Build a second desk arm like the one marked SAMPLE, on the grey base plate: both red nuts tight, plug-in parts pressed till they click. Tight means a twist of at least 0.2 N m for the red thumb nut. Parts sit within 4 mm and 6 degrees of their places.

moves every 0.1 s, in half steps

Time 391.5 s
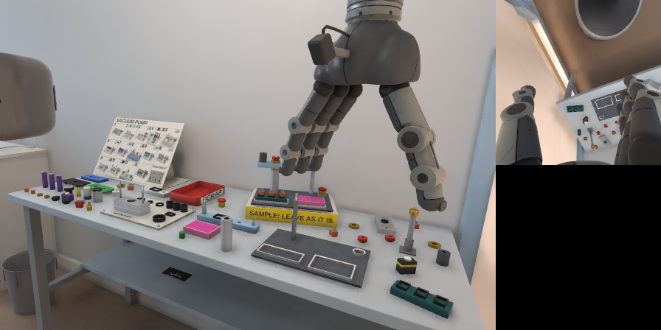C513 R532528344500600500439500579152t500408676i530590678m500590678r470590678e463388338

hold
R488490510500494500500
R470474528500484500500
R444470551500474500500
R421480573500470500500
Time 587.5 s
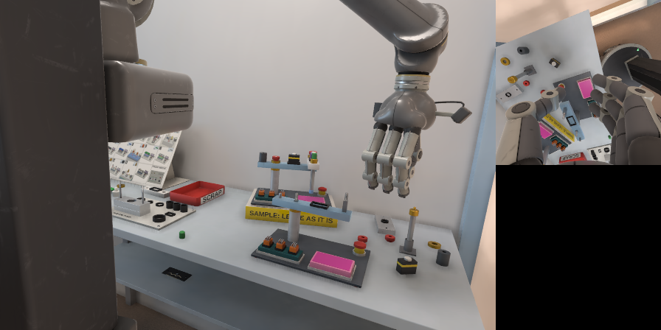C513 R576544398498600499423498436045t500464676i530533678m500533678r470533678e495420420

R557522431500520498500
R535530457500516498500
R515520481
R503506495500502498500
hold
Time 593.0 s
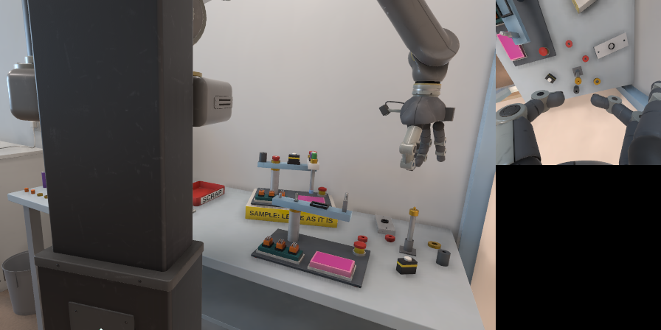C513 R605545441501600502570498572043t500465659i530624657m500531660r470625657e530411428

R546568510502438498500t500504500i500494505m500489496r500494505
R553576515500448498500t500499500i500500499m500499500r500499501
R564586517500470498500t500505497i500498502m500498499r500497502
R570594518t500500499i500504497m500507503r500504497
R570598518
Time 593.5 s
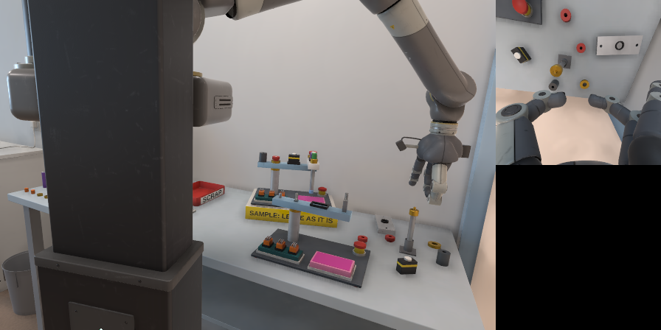C513 R623570445500600502537498593037t500468658i530624658m500528659r470623658e546436427

R562598518
R543586511
R523570506m500501500
R511546502
R504524501
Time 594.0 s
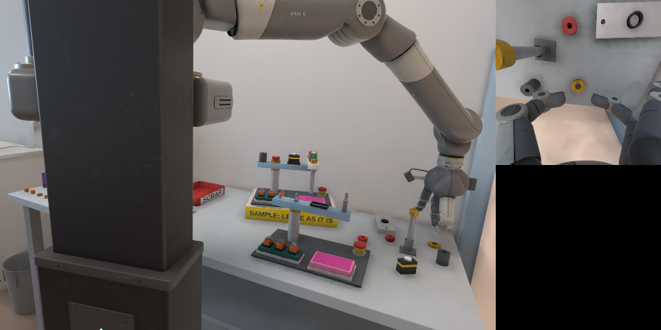C513 R631589448500600502538498593042t500466658i530625657m500531660r470625657e552462428

R502508502
hold
hold
hold
hold
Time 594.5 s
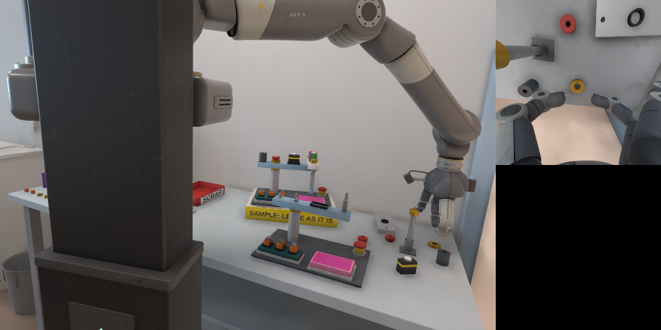C513 R631590448501600502538497593042t500466658i530625657m500532660r470625657e552463428

R500518500
R502538502
R500546502
R500540502t500502500m500499500
R500528500t500503499i500499501m500496498r500498502
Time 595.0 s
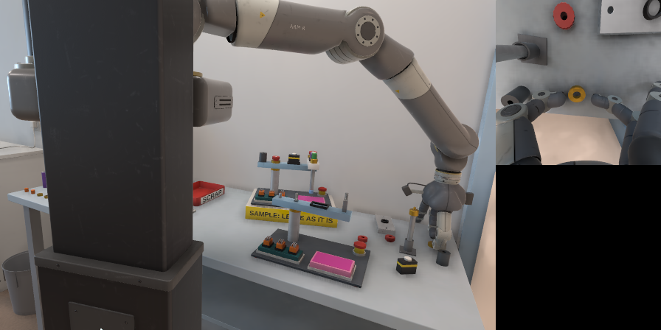C513 R631600448501600502538498593041t500467658i530625657m500531660r470625657e553472428

R500516500t500504500i500500499m500496500r500499500
R500508500t500512500m500489500
R500504500i500501499m500489501
Rt500510500m500488500r500503497
Rt500497499m500499498
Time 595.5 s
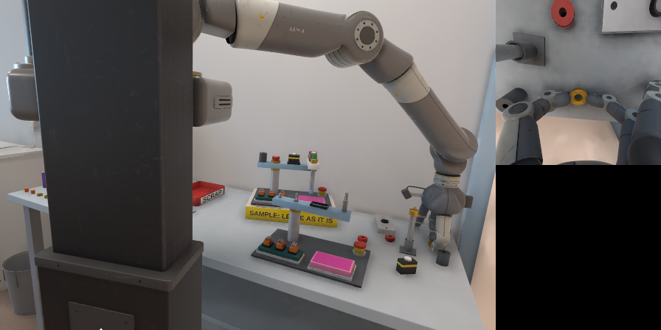C513 R632601448501600502538497592024t500475659i530622659m500523662r470619662e553474428

Rt500497497i500500499m500497496r500502498
Ri500498502r500501500
Rt500504498i500497502m500494498r500499500
Ri500499501m500496500
R500498500t500504500r500496503
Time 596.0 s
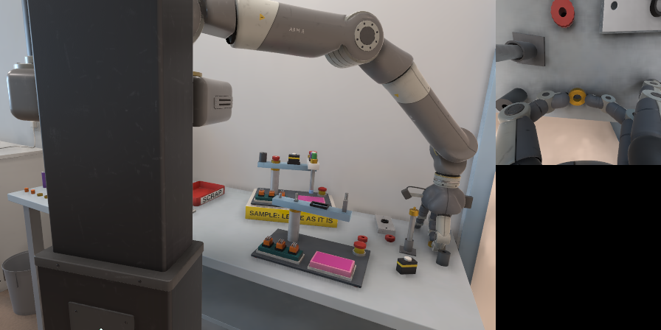C513 R632601448501600502538497592024t500474657i530616664m500521659r470618662e553474428

R500498500r500495504
R500498500i500501499m500496499r500495504
R500496500t500503499
R500490500
R500480500t500504499i500499501m500495499r500498501
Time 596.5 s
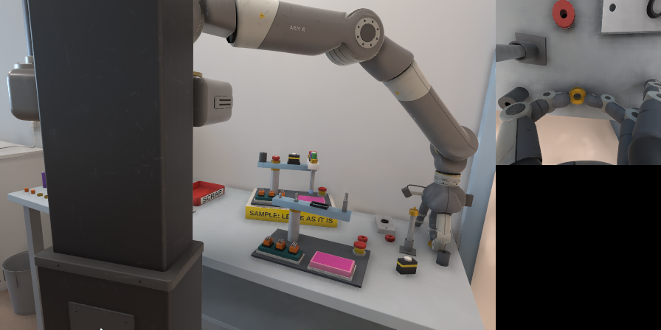C513 R632599448501600502538497592022t500475657i530617663m500520660r470613666e553473428

R500458500t500504499i500497502m500495498r500497502
R498442500t500505499i500496503m500493498r500496503
R500458500t500505498m500492497r500495503
R500486500t500506498i500495503m500491496r500495503
Rt500507497i500495503m500490495r500495503
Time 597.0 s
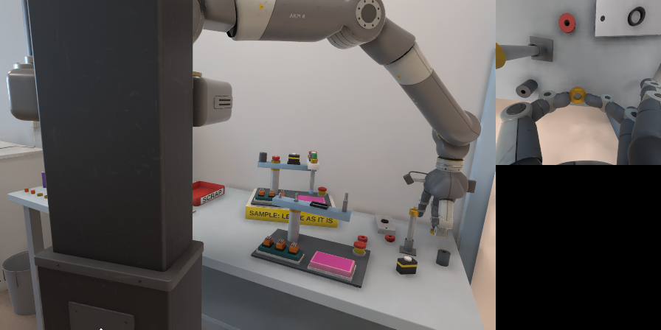C513 R632591448501600502538497592021t500475658i530611667m500520660r470607670e553463428

Ri500494504m500489495r500495503
R498494500t500508496i500493504m500488494r500494503
R494468499i500492505m500487494r500494503
R487440496i500493504r500494503
R466418494500500502500i500494503r500495502
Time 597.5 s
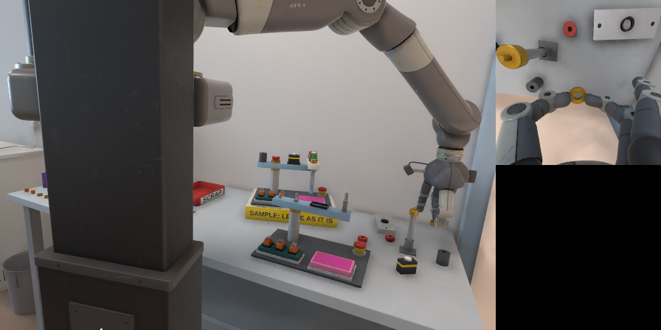C513 R629582447501600503538497592021t500476658i530602673m500520661r470598675e552456428

R447408489
R432404486i500496502r500497501
R422406483i500496502
R418406482
R415408480
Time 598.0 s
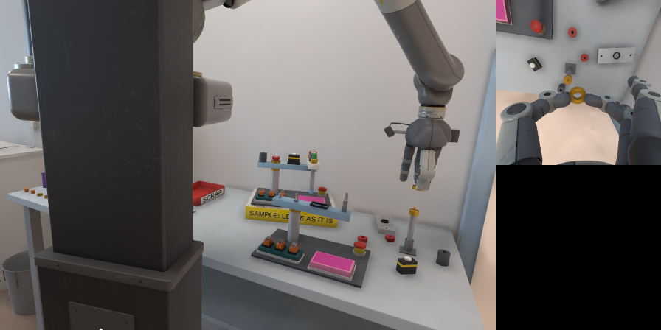C513 R612558443502600503538497592021t500476658i530596676m500520661r470595676e539422425

R413412481
R411414481
R409416479
R407420478
R402428477
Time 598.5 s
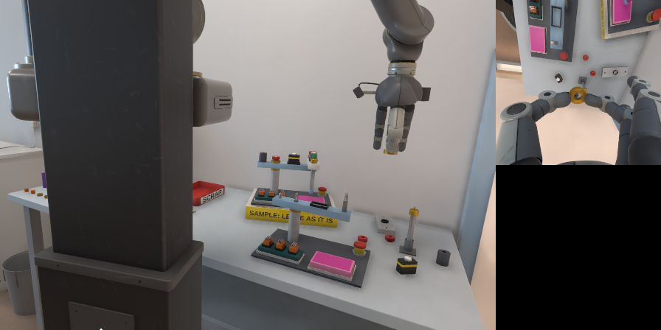C513 R584532437502600503538496593021t500476658i530595676m500520661r470595676e517396420

R396440476499500504500
R399484477
R409536479
R439580486
R468606493
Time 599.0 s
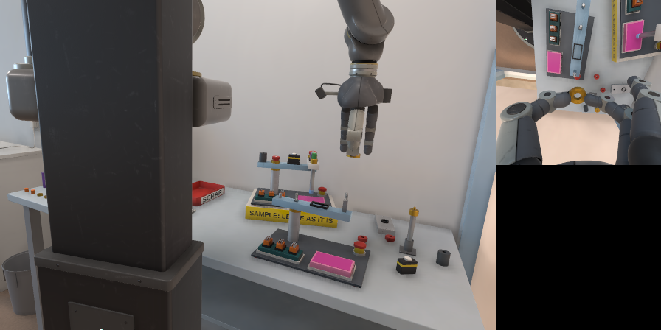C513 R561539432501600503538497593021t500476658i530595676m500520661r470595676e504387416

R485602497
R494580499500500502500
R498548498
R500524498
R500510500t500507497i500499500m500488494
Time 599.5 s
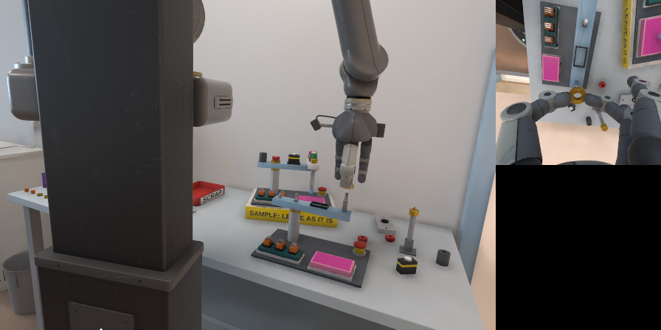C513 R560555431499600503538498593021t500476658i530595676m500520661r470595676e518397419

Rt500505498i500498500m500492496r500499501
Rt500504498i500500499m500493497r500500501
R500500500i500502499r500501500
Ri500503499r500502499
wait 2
Rt500505498i500499501m500493496r500499500
R500506498500500498500i500498501m500492496
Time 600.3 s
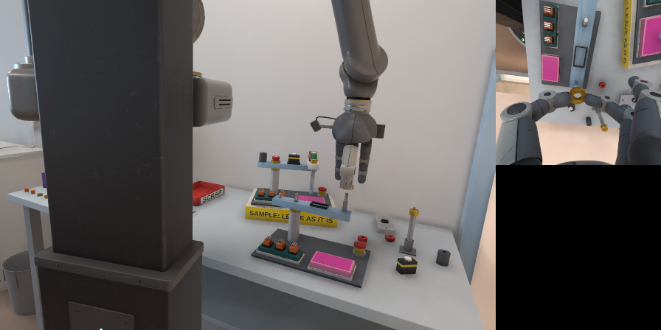C513 R560556431500600503538498593021t500475658i530596676m500520661r470596676e519397419

R499510496
R499510496
R500510498
R500510500t500506497
R500510502m500491495r500499501
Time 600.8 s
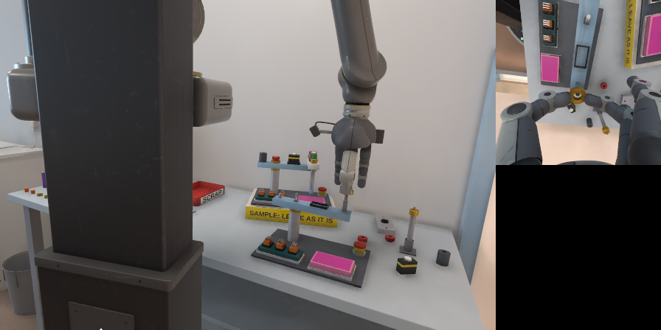C513 R560559431500600502538498593021t500475658i530595676m500520661r470595676e521399420

R500510500
R500510500
R500510500
R500512500m500490495
R500512500
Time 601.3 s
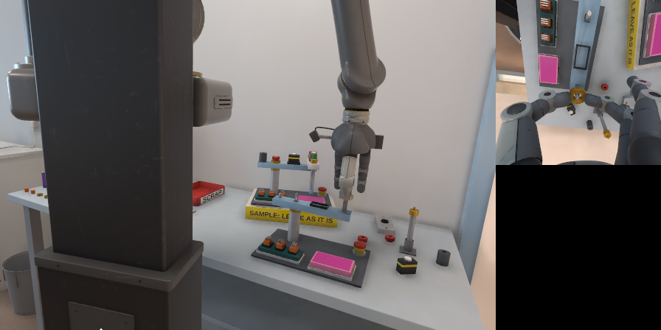C513 R560562431500600502538498593021t500475659i530595676m500520660r470594677e523401420

R500510500t500507497
R500510500
R500510500m500489495
R500510500
R500510500t500507496
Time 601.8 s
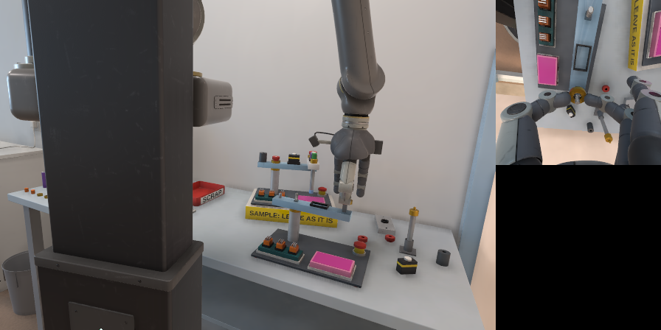C513 R560565431500600502538498593021t500475659i530595676m500520660r470594677e525404421

R500510500m500489494
R500510500t500508496
R500510500m500488494
R500510500
R500512500
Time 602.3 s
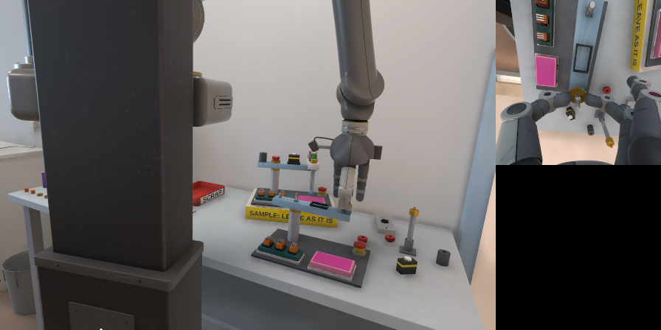C513 R560568431500600502538498593021t500475659i530595676m500520660r470594677e528406421

R500512498
R500510498
R500510500
R500508500
hold
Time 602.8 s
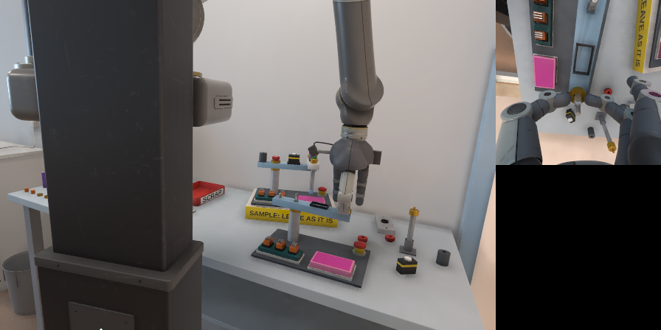C513 R560571431500600502538498593021t500475659i530595676m500520660r470594677e530408421

hold
Rt500506497m500490496
R500498500t500502499m500497499
Rt500499500m500501500
R500496500t500498500m500502500
R500488500t500496500m500504500
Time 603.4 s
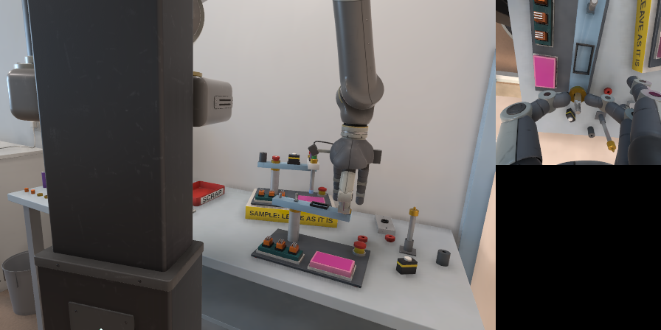C513 R560570431500600502538498593022t500475659i530595676m500521661r470594677e529408421

R498478500t500492500i500510495m500509500r500510495
R498458500t500491500i500519490m500510499r500517491
R498436502500498500500t500494500i500520488r500517490
R484422513500480498500i500515489r500516489
R462422529500460498500i500510492r500515489
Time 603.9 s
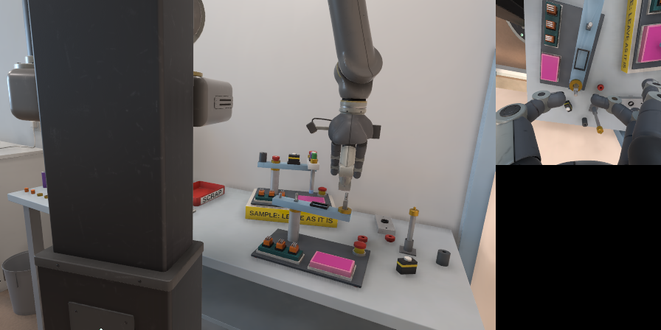C513 R558554433502600503527497596041t500466658i530616664m500531660r470614665e518397419

R438448552498446498500i500510492r500512491
R418478567496438499500
R408498575496440499500r500502498
R404506576496446499500t500500499r500501499
R401510572496452501500i500501499
